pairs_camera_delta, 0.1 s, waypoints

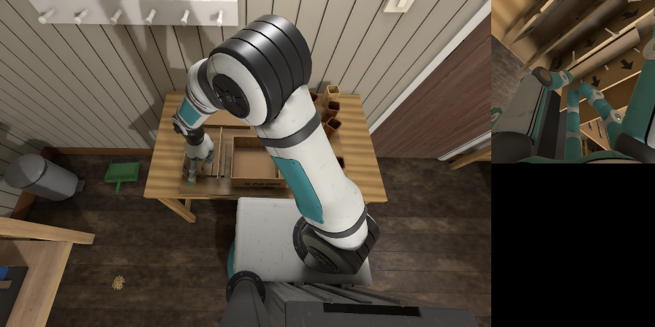R -166 -20 850, 1 42 91, 100 1 -2, 14, tips 0 -15 147, 112 -36 129, 9 12 147, -9 12 147, -113 -36 129. Base. Camera 902, 0 -42 -91

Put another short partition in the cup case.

position x=-16 y=-1 z=+2 rotation rx=+0.1 ry=-0.3 rz=+0.1 grip=+1 thumb thumb_x=+0 thumb_y=+0 thumb_z=+0 index index_x=+0 index_y=+0 index_z=+0 middle middle_x=+0 middle_y=+0 middle_z=+0 ring ring_x=+0 ring_y=+0 ring_z=+0 little little_x=+1 little_y=+0 little_z=+0 | base forward=+0 left=+0 turn_left=+0.0
